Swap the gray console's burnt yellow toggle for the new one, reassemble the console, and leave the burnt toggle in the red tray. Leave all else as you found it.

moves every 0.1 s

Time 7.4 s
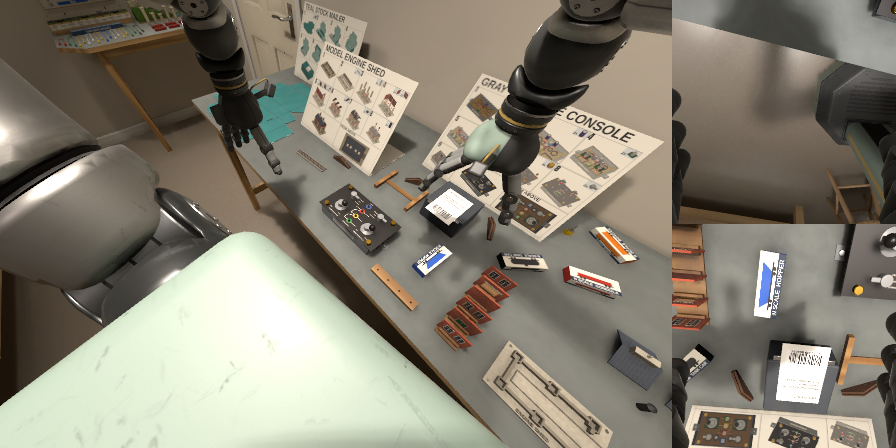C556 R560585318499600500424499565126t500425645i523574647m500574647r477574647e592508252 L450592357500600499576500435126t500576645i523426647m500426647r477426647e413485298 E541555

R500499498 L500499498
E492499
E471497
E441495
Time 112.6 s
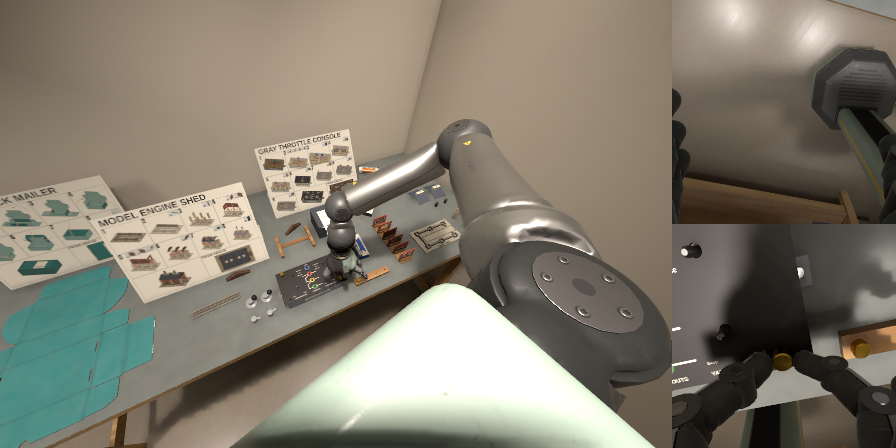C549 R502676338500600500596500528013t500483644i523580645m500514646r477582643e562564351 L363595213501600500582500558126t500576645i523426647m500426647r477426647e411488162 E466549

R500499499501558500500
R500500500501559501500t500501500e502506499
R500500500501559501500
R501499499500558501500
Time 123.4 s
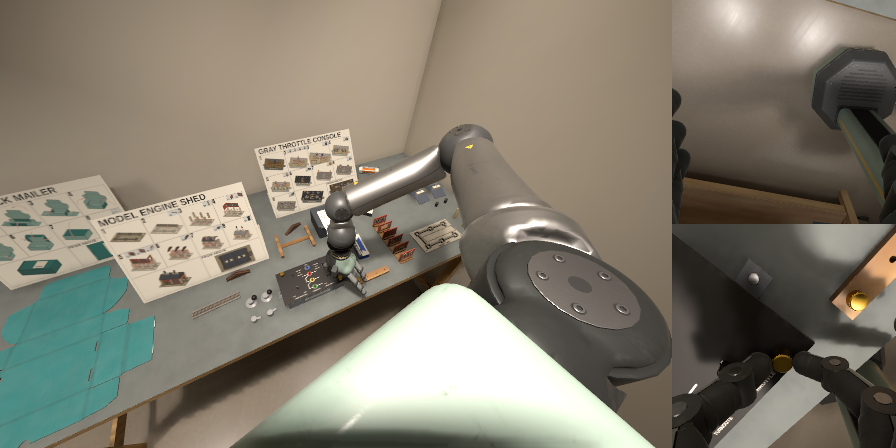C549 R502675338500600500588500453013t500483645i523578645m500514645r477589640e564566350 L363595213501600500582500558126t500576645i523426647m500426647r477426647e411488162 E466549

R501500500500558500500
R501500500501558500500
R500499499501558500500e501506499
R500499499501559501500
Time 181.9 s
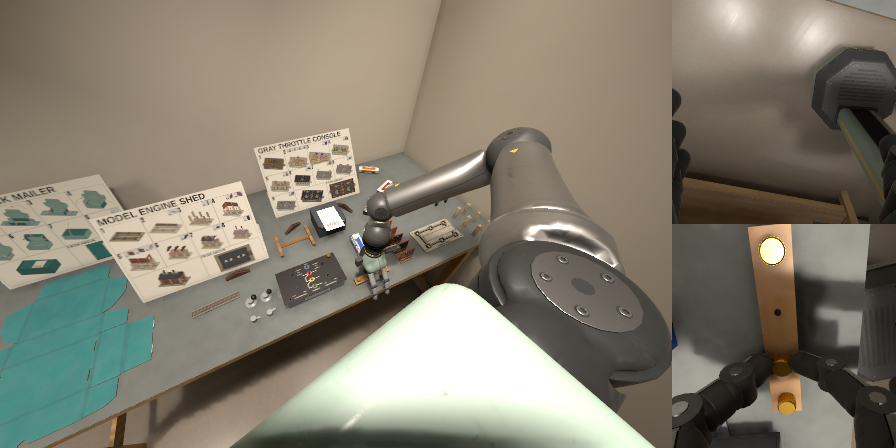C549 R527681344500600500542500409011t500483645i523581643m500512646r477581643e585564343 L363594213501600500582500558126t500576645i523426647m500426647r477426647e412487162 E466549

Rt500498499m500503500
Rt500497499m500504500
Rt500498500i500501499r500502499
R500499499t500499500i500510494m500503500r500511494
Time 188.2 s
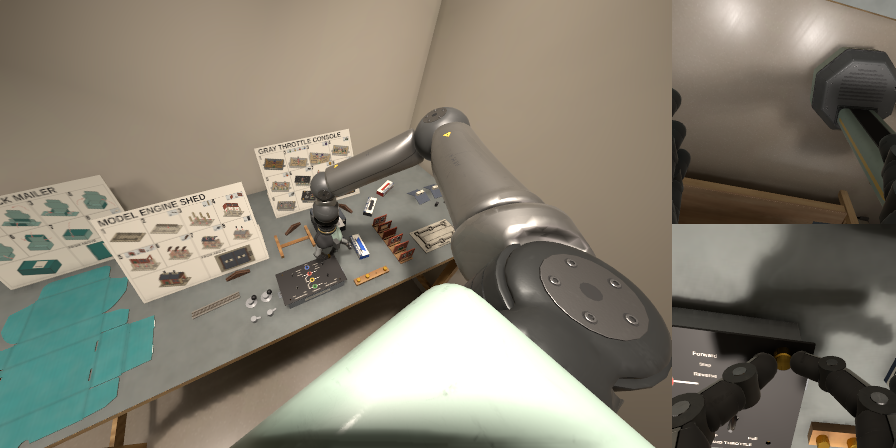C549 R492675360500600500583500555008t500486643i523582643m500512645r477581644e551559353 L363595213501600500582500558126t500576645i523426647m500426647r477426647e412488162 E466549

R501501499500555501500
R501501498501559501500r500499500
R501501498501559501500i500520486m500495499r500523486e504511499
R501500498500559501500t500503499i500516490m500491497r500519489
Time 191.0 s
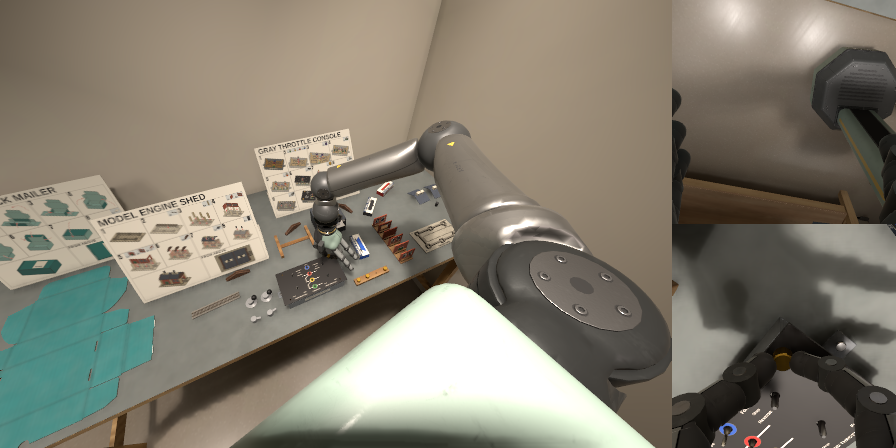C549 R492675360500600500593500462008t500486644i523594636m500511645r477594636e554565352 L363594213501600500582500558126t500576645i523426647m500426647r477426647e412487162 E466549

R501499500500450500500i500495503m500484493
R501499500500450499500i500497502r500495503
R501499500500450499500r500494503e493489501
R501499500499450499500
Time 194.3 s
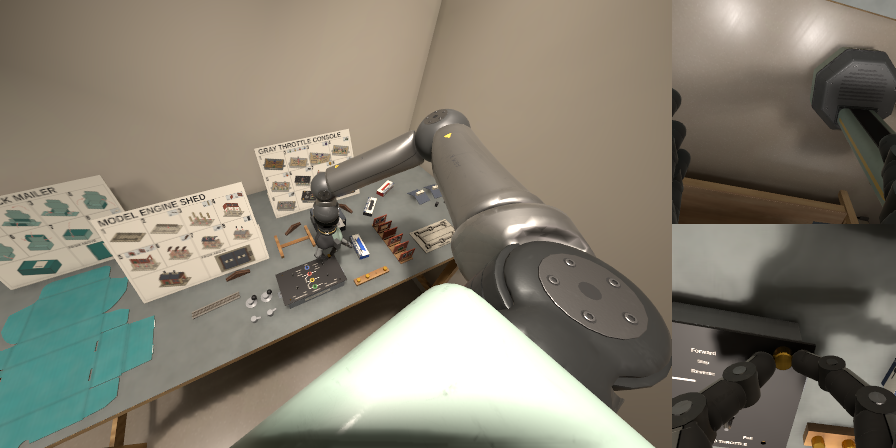C549 R492675360500600500580500560011t500485645i523585642m500513647r477587642e551560353 L363595213501600500582500558126t500576645i523426647m500426647r477426647e412488162 E466549

R501500499500553501500t500499499i500501499m500500499r500501499
R501500499500557501500t500498499m500500499r500503498e503510499
R501500499501559500500t500498500m500501500r500503498 Le498501500
R500500499501559500500t500498500m500501500r500504497
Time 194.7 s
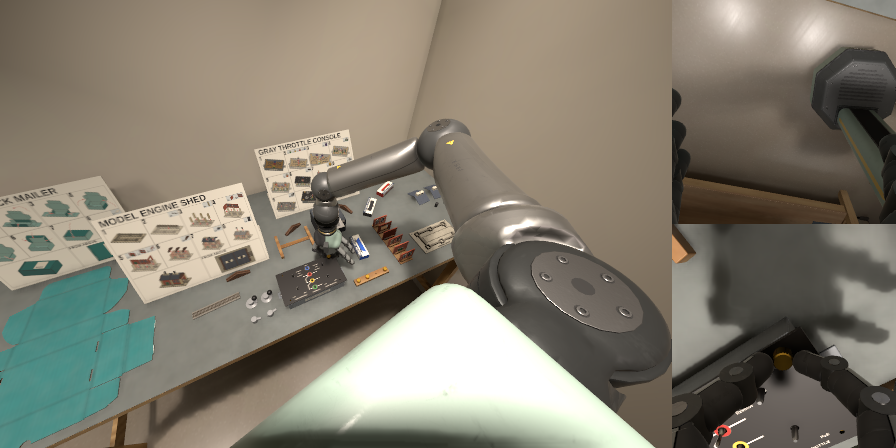C549 R492676360500600500598500481013t500483644i523586641m500514646r477586642e553565352 L363595213501600500582500558126t500576645i523426647m500426647r477426647e411488162 E466549

R501500499501559501500t500503501i500517488m500497501r500517487e503509499
R501499500501559501500m500496500
R500500499500545501500m500495500
R501500499500521500500t500501500m500497499
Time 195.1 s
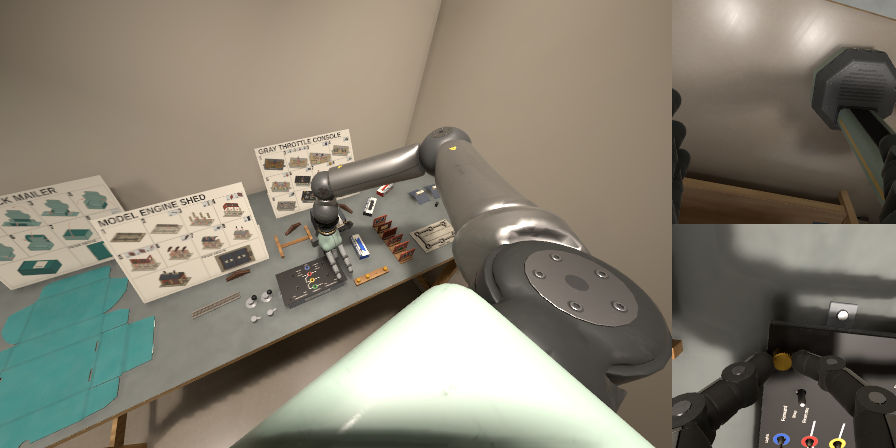C549 R492675360500600500554500416011t500484645i523601631m500513647r477600632e555569352 L363595213501600500582500558126t500576645i523426647m500426647r477426647e412488162 E466549

R502500499500492500500t500504498i500499500m500493497r500502498
R501500499500463500500t500507497i500496503m500489495r500497503
R501499500500447499500t500509496i500494505m500488494r500493506
R501499500500442499500t500509496i500494505m500487495r500492506e493488502
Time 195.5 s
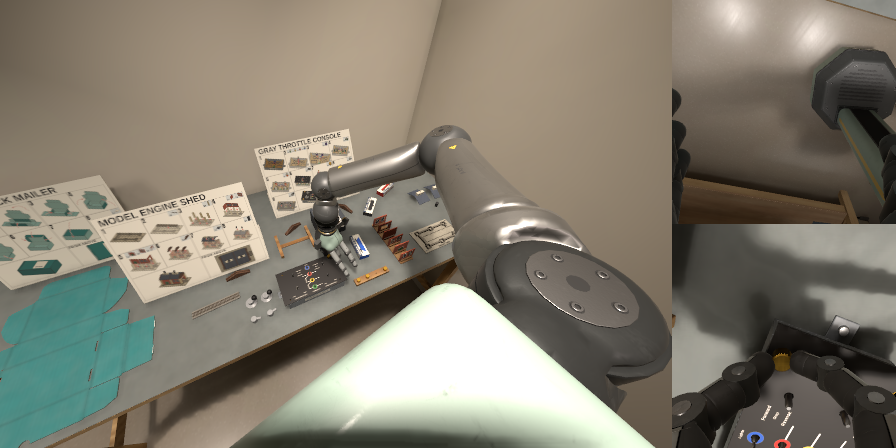C549 R492676360500600500578500437009t500485645i523599632m500511646r477599632e555567352 L363595213501600500582500558126t500576645i523426647m500426647r477426647e412488162 E466549

R501499499499442499500i500494505r500492506
R501499499499441499500t500508497i500493505r500494504
R501499499499442499500i500493504r500494504
R501499499499441500500i500493504r500495503
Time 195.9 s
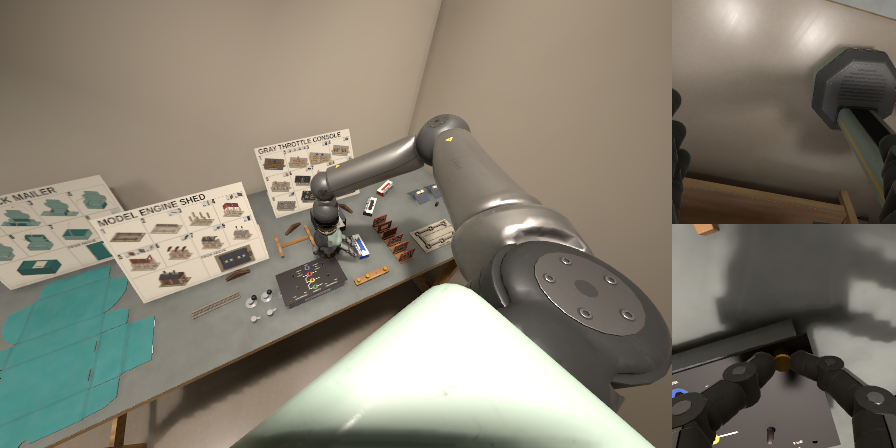C549 R492675360500600500598500520009t500485644i523592637m500511647r477591639e552562352 L363595213501600500582500558126t500576645i523426647m500426647r477426647e412488162 E466549

R501499499500455500500t500504499i500499501m500493498r500499501
R501499499500479500500t500500499i500504498m500499500r500503498
R501499499500508500500t500499500i500505497m500501500e498499500
R501499499500537500500
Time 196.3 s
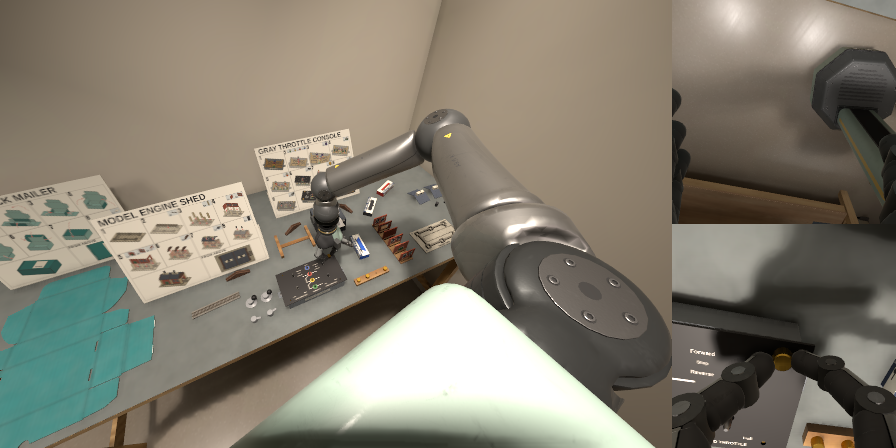C549 R492675360500600500579500561011t500484645i523591638m500513647r477590639e551560353 L363595213501600500582500558126t500576645i523426647m500426647r477426647e412488162 E466549

R500499499501554501500t500499500m500501499
R501500499501558501500
R501500499501558501500t500497500m500502499e504509499
R501500499501559501500t500498500
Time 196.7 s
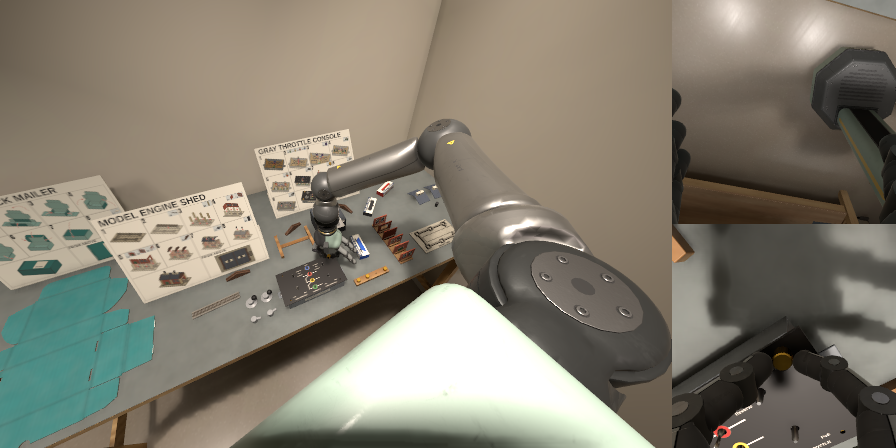C549 R492676360500600500600500492013t500483645i523593637m500514647r477591638e554565352 L363595213501600500582500558126t500576645i523426647m500426647r477426647e412488162 E466549

R500499499501559501500t500499500i500510492m500496500r500511491
R500499499500559501500m500496500
R501500500500545500500
R501500500500521500500m500495500
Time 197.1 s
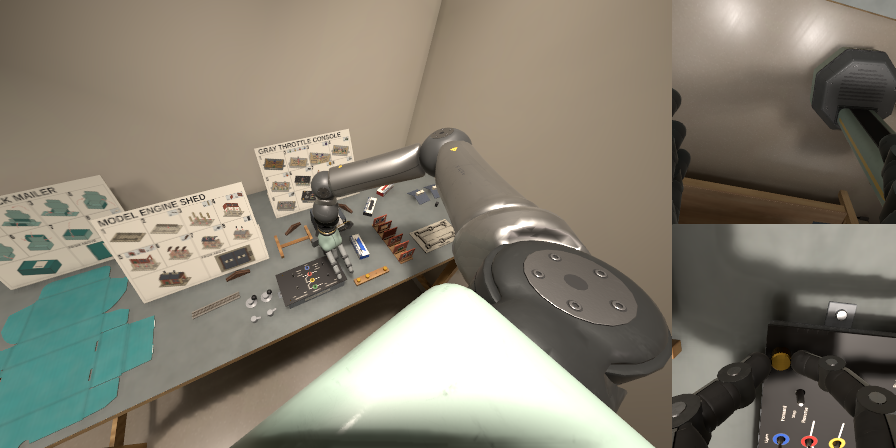C549 R492675360500600500554500416013t500482645i523602630m500512646r477601631e556569352 L363595213501600500582500558126t500576645i523426647m500426647r477426647e412488162 E466549

R500499500500493500500t500502499i500500499m500496498r500501499e496496501
R501499500500464500500t500506498i500497503m500492496r500496503
R500499500500446500500t500508497i500494505m500488494r500494505
R500499500500441500500i500494505r500494505
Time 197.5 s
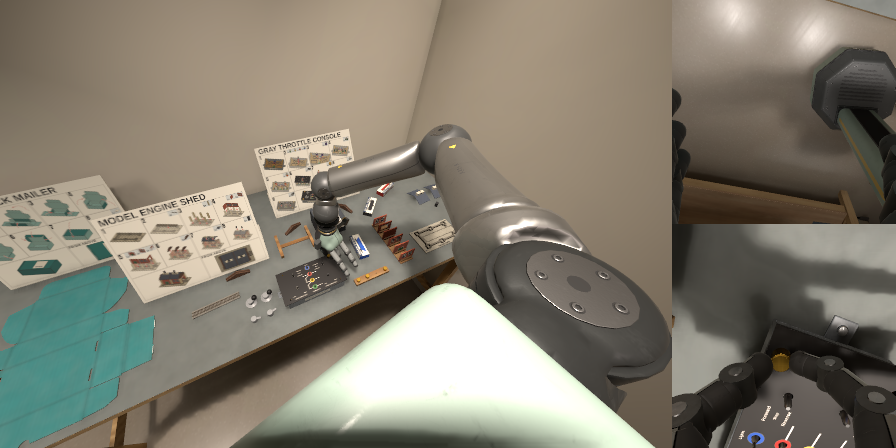C549 R492675360500600500577500436010t500483644i523601630m500511646r477600631e555567352 L363595213501600500582500558126t500576645i523426647m500426647r477426647e412488162 E466549

R500499500499442499500i500493506r500494505
R500498499499442499500i500494505r500494505e490488502
R500499499500441500500i500496503r500493505
R500499499500442500500r500493504
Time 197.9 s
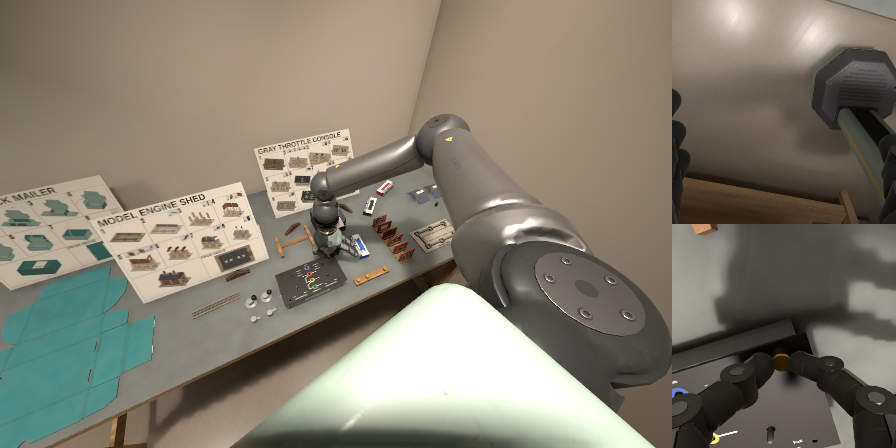C549 R492675360500600500598500520009t500484644i523592638m500511646r477593637e552562352 L363595213501600500582500558126t500576645i523426647m500426647r477426647e411488162 E466549

R501498499500454499500t500503499i500499500m500494498r500498501
R500498499499478500500t500499500i500502499m500499500r500504497
R500499498500508500500m500501500
R500499498500537501500t500499500
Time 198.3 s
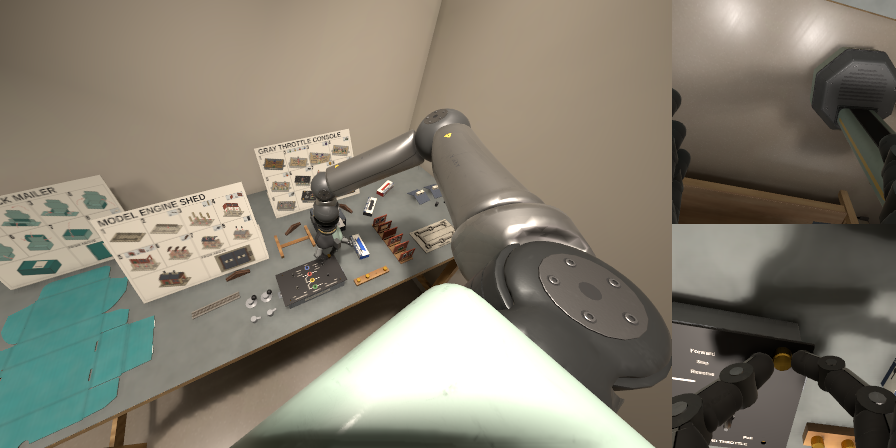C549 R492675360500600500576500565011t500484644i523588640m500512647r477591638e551560353 L363595213501600500582500558126t500576645i523426647m500426647r477426647e412488162 E466549

R501500499500553501500t500499500m500500499r500502499e504508499
R501500499501558501500
R501500499501559500500t500501500
R501500499500558500500
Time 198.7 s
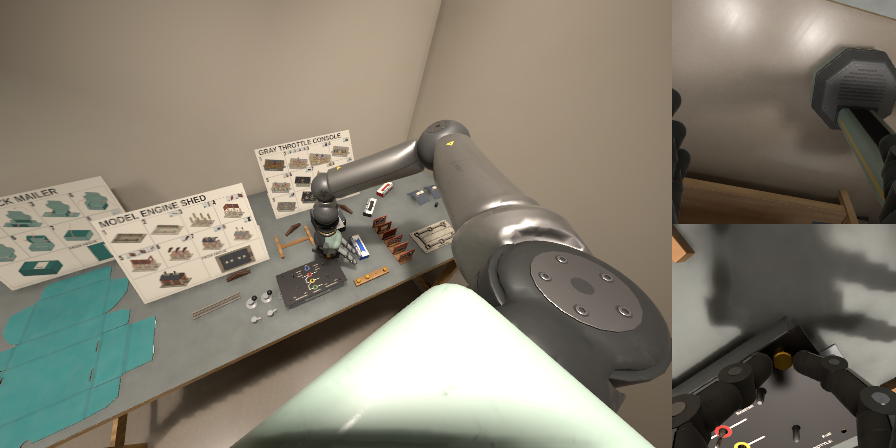C549 R492676359500600500598500480013t500483644i523590639m500513646r477594636e554566352 L363596213501600500582500558126t500576645i523426647m500426647r477426647e411488162 E466549

R501499500501558501500t500501501i500513490m500501500r500508493
R501500499501559501500t500500501i500512490m500497499e504508499
R501500499501545501500t500503499i500508493m500492497r500503497
R501499499500522500500t500506497i500498501m500488495r500494505
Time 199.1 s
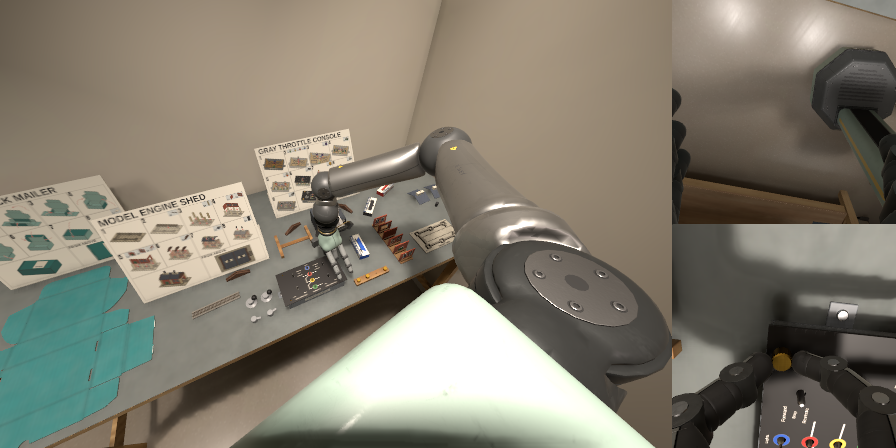C549 R492675360500600501554501416011t500483645i523600631m500512645r477600631e556568352 L363595213501600500582500558126t500576645i523426647m500426647r477426647e412488162 E466549

R501499499500493499500i500494505r500494505
R501499500500463499500t500507497i500494505m500490496r500494505
R501499500499446500500i500494505r500493505
R501498500499441500500i500493505r500493504e494488502
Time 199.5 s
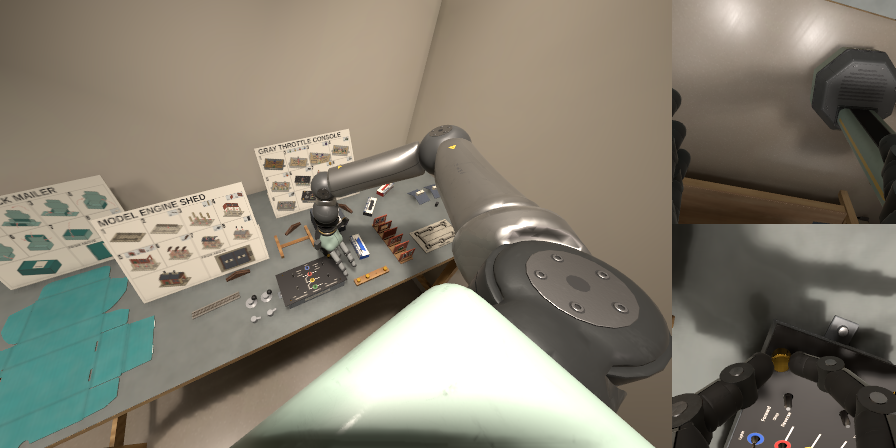C549 R492675360500600500584500446009t500484644i523594636m500511645r477593637e555567352 L363595213501600500582500558126t500576645i523426647m500426647r477426647e412488162 E466549

R500498500500442500500i500493504r500493504
R500498499500441499500i500494504r500493504
R500499499499442499500t500506498i500494503r500493504
R501499499499442499500i500494503r500493504
